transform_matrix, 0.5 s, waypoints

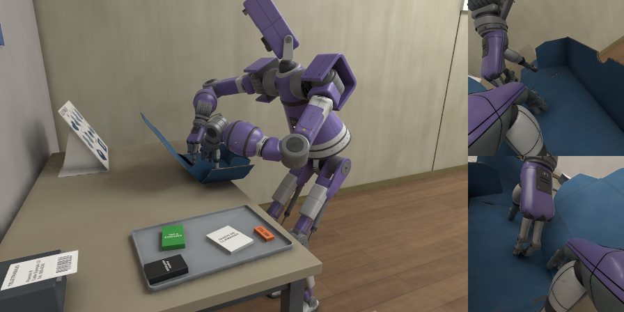R 419 -201 834, -4 -3 -100, 82 57 -5, 67, tips 15 -12 123, 16 96 126, 6 43 74, -10 40 66. L 427 -72 816, 0 -1 -100, 17 98 -1, 84, tips 16 4 124, 24 -95 126, 6 -96 125, -10 -41 61. Base. Camera 1020 979 1230, -53 -80 -29, -83 56 -1
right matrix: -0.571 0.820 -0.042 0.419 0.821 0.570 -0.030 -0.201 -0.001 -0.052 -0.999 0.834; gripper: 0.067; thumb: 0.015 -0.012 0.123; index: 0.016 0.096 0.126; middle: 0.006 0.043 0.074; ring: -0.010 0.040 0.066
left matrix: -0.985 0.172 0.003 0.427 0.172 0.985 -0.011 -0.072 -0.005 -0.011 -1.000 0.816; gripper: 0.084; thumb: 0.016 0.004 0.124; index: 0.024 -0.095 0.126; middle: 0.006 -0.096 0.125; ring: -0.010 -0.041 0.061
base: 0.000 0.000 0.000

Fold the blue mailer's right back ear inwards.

right matrix: -0.686 0.727 -0.035 0.377 0.728 0.685 -0.038 -0.256 -0.004 -0.051 -0.999 0.864; gripper: 0.069; index: 0.015 0.102 0.125
left matrix: -0.985 0.172 -0.004 0.427 0.172 0.985 0.000 -0.071 0.003 -0.001 -1.000 0.808; gripper: 0.082; thumb: 0.015 0.002 0.124; index: 0.024 -0.096 0.126; middle: 0.006 -0.096 0.126; ring: -0.010 -0.041 0.063
